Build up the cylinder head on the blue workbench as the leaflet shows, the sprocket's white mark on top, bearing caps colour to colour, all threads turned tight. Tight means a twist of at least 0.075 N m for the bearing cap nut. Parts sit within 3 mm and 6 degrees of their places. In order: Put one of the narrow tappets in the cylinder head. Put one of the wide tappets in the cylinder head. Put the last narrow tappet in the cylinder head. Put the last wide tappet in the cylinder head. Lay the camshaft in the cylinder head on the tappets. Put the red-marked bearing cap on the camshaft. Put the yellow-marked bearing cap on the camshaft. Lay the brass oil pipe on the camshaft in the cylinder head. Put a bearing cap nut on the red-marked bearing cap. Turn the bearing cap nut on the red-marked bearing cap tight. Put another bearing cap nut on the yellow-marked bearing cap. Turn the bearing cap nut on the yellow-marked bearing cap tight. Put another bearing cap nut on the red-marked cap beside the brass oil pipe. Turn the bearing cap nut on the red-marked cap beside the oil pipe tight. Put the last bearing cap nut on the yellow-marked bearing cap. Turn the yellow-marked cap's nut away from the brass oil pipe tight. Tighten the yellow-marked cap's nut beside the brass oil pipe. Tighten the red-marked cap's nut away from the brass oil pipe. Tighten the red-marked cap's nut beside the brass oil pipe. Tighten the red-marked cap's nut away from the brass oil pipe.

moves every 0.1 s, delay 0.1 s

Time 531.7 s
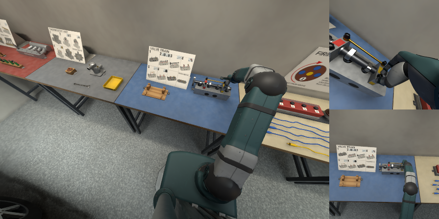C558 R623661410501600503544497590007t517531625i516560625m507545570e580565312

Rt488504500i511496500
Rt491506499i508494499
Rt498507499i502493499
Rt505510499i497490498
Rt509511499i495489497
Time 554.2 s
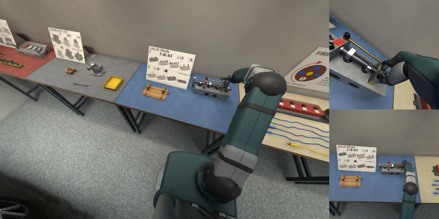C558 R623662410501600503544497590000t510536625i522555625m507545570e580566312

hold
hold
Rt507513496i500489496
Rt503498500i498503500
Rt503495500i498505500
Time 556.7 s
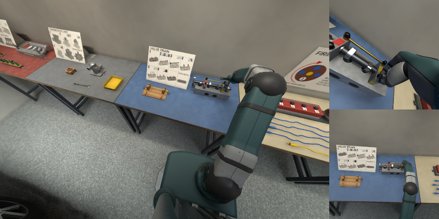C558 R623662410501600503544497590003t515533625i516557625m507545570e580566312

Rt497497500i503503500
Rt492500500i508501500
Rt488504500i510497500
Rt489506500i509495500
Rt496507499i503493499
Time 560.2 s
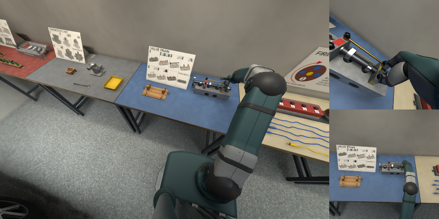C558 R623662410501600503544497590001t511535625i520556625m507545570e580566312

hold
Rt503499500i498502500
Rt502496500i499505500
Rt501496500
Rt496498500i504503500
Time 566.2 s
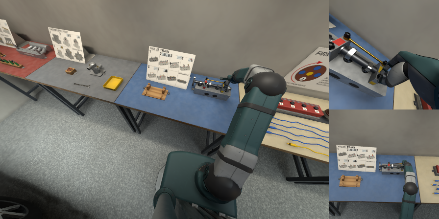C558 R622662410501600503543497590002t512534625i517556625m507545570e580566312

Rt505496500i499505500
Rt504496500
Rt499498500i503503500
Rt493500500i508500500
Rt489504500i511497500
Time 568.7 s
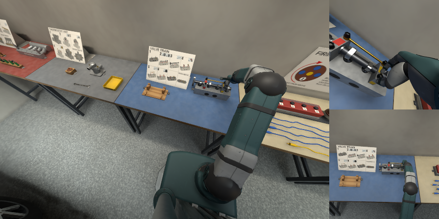C558 R623662410501600503544497590009t514530625i520562625m507545570e580566313

Rt493507500i506494500
Rt501509499i500492499
Rt507511498i495489497
Rt510511498i494488496
Rt510507499i495492497
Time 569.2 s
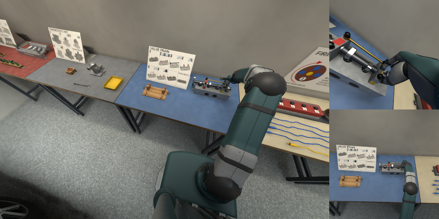C558 R623662410501600503544497590000t506538624i526553625m507545570e580566313

Rt510507499
Rt510508498
Rt509510497i496492496
Rt509511496i496491496
Ri496491496
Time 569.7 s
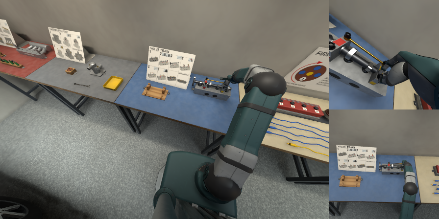C558 R622662410501600503544497590000t511535625i522555625m507545570e580566312

Rt509512496
hold
hold
Rt505499500i498502500
Rt505496500i498505500
Rt503496500i498505500
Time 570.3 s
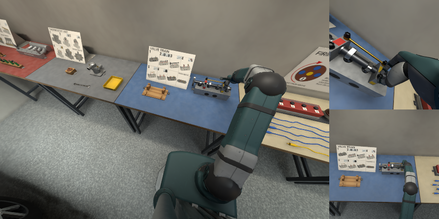C558 R622662410501600503543497590004t514533625i517558625m507545570e580566313

Rt497498500i503503500
Rt491501500i508500500
Rt489504500i511496500
Rt491506499i508494499
Rt498507499i502493499
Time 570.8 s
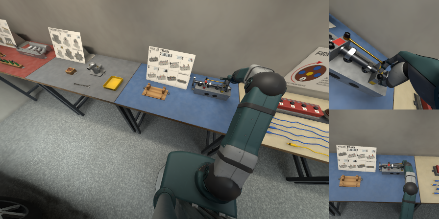C558 R623662410501600503544497590005t507532625i526559625m507545570e580566313

Rt505510499i497490498
Rt509511499i494489497
Rt510508499i495492497
Rt510508499
Rt510508498
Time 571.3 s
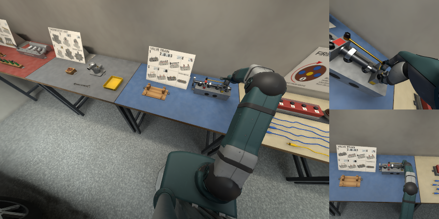C558 R623662410501600503544497590000t507536625i524554625m507545570e580566312

Rt510509497i497491496
Rt509510496i496491496
Rt509511496
Ri497490496
R500500500t508512496i497490496
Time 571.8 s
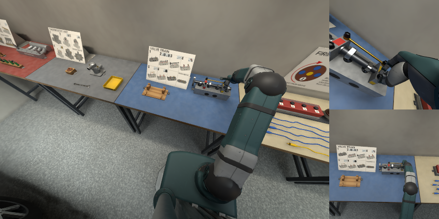C558 R623662410501600503544497590001t512535625i520556625m507545570e580566313

Ri498489496
Rt505500500i498501500
Rt505497500i499504500
Rt505496500i499505500
Rt500497500i502503500
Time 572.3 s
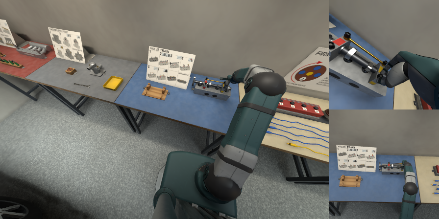C558 R622662410501600503543497590006t515531625i516559625m507545570e580566313

Rt494500500i507501500
Rt489503500i510497500
Rt489506500i510495500
Rt495507499i505494499
Rt503509499i499492498
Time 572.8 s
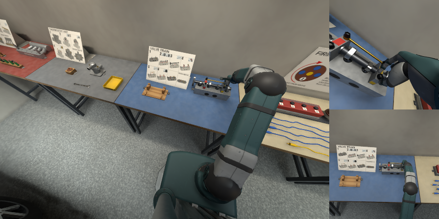C558 R623662410501600503544497590003t505533625i527558626m507545570e580566313

Rt508511499i495489497
Rt509511498i494489497
Rt510507499i496492498
Ri496492497
Rt510508498
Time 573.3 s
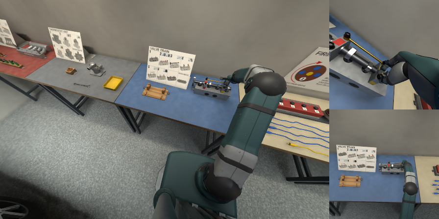C558 R623662410501600503544497590000t507536625i524554626m507545570e580566313

Ri497492496
Rt508510497i497491496
Rt508511497
Ri497491496
hold
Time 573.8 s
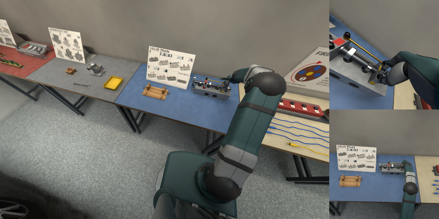C558 R623662410501600503544497590000t511535625i521555626m507545570e580566313

Rt508511496
Rt504508497i500493497
Rt501500499i501501499
Rt500496500i502505500
Rt501496500i501505500
Rt502497500i499504500
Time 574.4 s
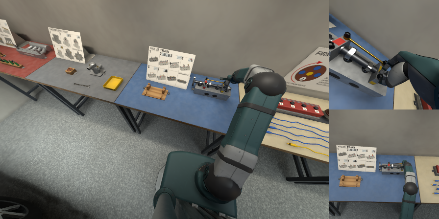C558 R623662410501600503544497590004t511533624i520558625m507545570e580566313

Rt504498500i497502500
Rt504499500i496501500
Rt499500500i501500500
Rt499501500i500501500m500499502
Rt500501500i497501500m499499504
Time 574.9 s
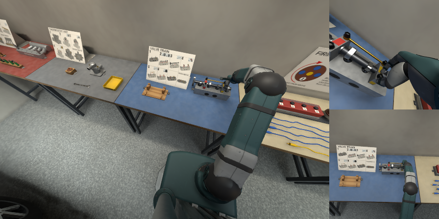C558 R623662410501600503544497590009t515530625i518562625m507545570e580566313

Ri497501501
Rt501506500i498498501
Rt501506500i500496500
Rt500503500i500493500
Rt500500499i500493500
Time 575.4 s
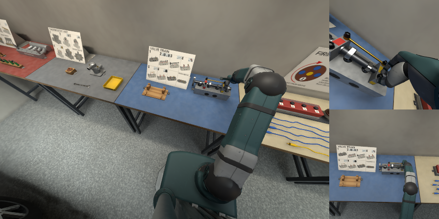C558 R623662410501600503544497590005t515533625i516561626m506544574e580566313

Rt501503499i500498499
Rt501508498i501495498
Rt501513497i501492497m501500497
Ri501492497
Rt502511497m500500497
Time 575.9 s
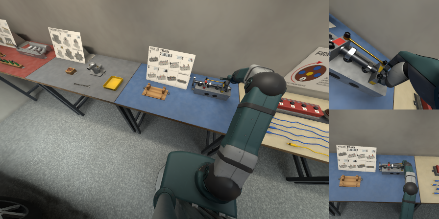C558 R623662410501600503544497590002t514534625i516558626m506544573e580566313

Ri501491497m500500497
Rm500500497
Rm500500497
hold
Rm500500497
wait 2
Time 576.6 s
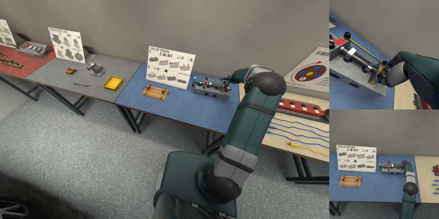C558 R622662410501600503543497590002t514534625i516558626m506545566e580566313

Rm500500497
hold
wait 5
Rt501505498i501495498m500500501
Rt500496500i501504500m500500502
Rt498496500m500500503
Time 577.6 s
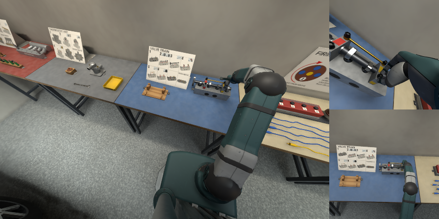C558 R622662410501600503544497590002t514534625i516558626m507545563e580566313

Rt495498500i505503500m500500503
Rt491502500i509499500
Rt490505500i510495500m500500502
Rt493506500i506494500
Rt500508500i500493499m500500502
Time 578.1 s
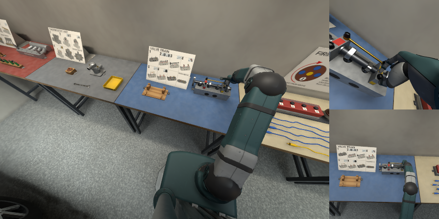C558 R623662410501600503544497590005t505532625i525559626m507545567e580566313

Rt507510499i496490498
Rt510511499i495489497
Rt510506500i496492498
Rt510505499i496493497
Rt510506499i496493497
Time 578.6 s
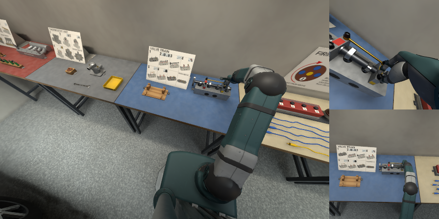C558 R623662410501600503544497590000t505539625i525554626m507544569e580566313

Rt511507498i496492496m500500501
Rt511507497i496492496
Rt511508497i496491496
hold
Rt511508498
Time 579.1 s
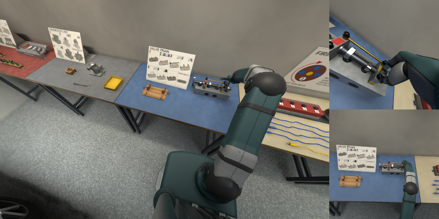C558 R623662410501600503544497590000t507539624i519556626m507544570e580566312

Ri500491497
Rt508495501i498503500
Rt508491501i498506500
Ri499506500
Rt501496500i503503500
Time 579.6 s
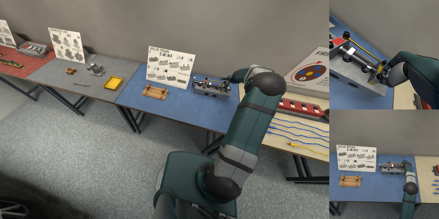C558 R622662410501600503543497590003t511533624i516559626m507545570e580566313

Rt493500500i508500500
Rt488504500i510496500
Rt490507500i509494500
Rt496508500i503493499
Rt505510499i498491498
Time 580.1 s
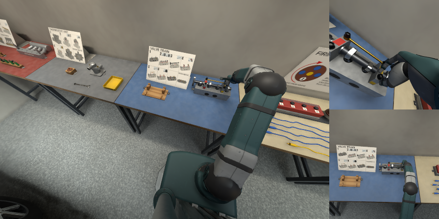C558 R623662410501600503544497590003t503533625i526558626m507545570e580566313

Rt509511499i494489497
Rt511506500i495492498
hold
Rt510505499i497493497
Rt510506498
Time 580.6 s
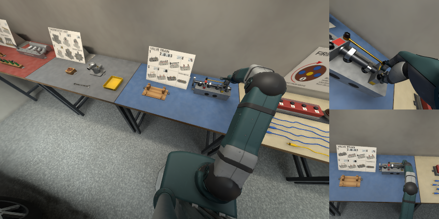C558 R623662410501600503544497590000t506539625i523554626m507545570e580566312

Rt510506498i497492496
Rt511506498i497492496
Ri496491496
Rt511507498
hold
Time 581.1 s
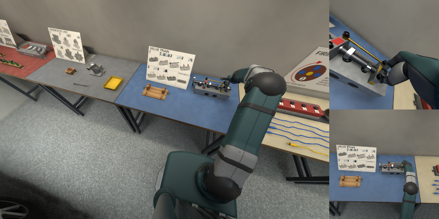C558 R623662410501600503544497590000t507539624i519555625m507545570e580566313

Rt509507498
Rt508501499i500496498
Rt508493501i500504500
Rt508490501i499507500
Rt507492502
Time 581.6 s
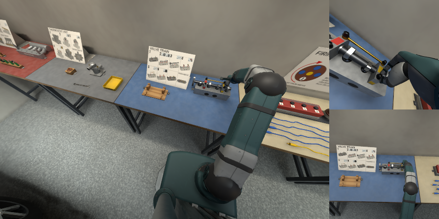C558 R623663410501600503544497590000t508537623i516557625m507545570e580566313

hold
Ri500501500
Rt499500500
Rt500501500
Ri500501500m500500502
hold
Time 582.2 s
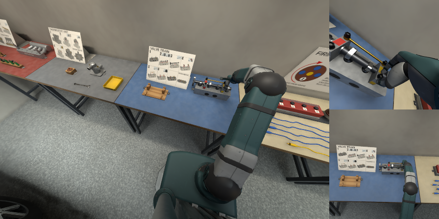C558 R623662410501600503544497590009t514530625i516562625m507545570e580566313

Rt501504499i500499500m500499504
Rt501507499i500496500
hold
R500500500t501500500i500496500
Rt500499500i500496500
Rt500504499i500498499
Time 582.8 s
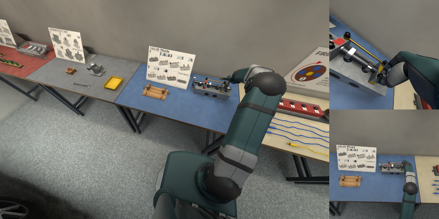C558 R623662410501600503544497590004t515532625i516559626m507544574e580566313

Rt501509498i501495498m500500498
Ri501496498m500500497
Rt501506498i500498499m500500497
Rm500500497
Rm500500497
Rt501505499m500500497
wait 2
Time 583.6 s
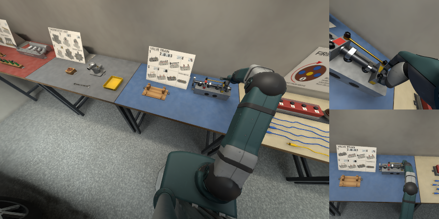C558 R623662410501600503544497590003t515533624i516559625m507544568e580566313

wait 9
Rt501508498i501492498m500500501
Rt500498500i500502500m500500502
Rt499495500i500505500m500500503
Rt496496500i504505500m500500503
Rt491500500i508501500m500500503
Rt489504500i511496500
Rt491506500i509494500m500501502
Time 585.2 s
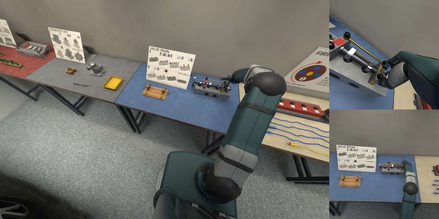C558 R623662410501600503544497590008t508530625i522562625m507544572e580566313

Rt498508500i503493500
Rt505510499i497491498
Rt509512498i494489496m500500501
Rt510506499i495492497
Ri496494498
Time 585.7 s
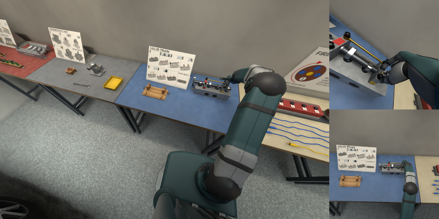C558 R623662410501600503544497590000t505540624i525554624m507544574e580566313

Rt510505499m500500501
Ri497493497
Rt510506498i496493496
Rt511507497i496492496
Ri496492496
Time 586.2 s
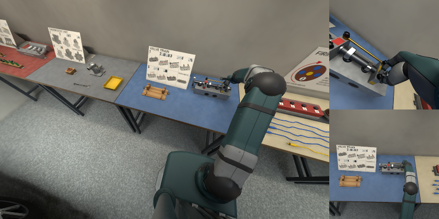C558 R623662410501600503544497590000t507539624i521556624m507544575e580566313

Ri498492497
Rt511507498
Rt509495502i499503501
Rt508492502i498506501
Rt508491501i499507500
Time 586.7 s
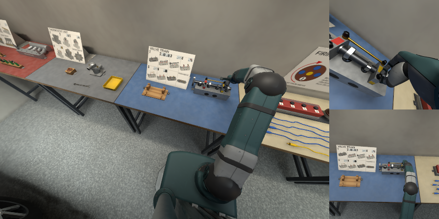C558 R623663410501600503544497590000t509536624i516558625m507544575e580566313

Rt502495500i501504500
Rt494499500i506501500
Rt489503500i511497500
Rt488506500i511494500
Rt494507500i506493500
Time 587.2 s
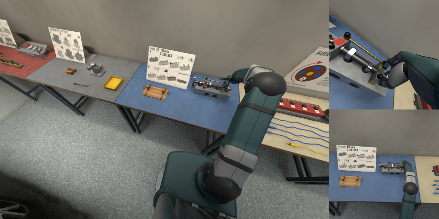C558 R623662410501600503544497590007t507531625i524561625m507544575e580566313

Rt502509499i499492498
Rt508511499i495489497
Rt509511498i494489496
Rt510506500i496493498
Rt509505499i496494497
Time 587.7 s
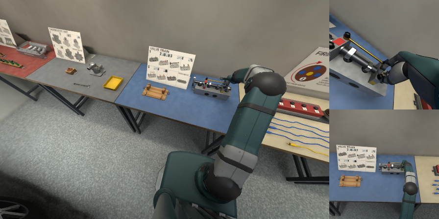C558 R623662410501600503544497590000t505540624i525554625m507544575e580566313

Rt510505499
Rt510506498i496493497
Rt510507497i496493496
Rt511507497
Ri497492496
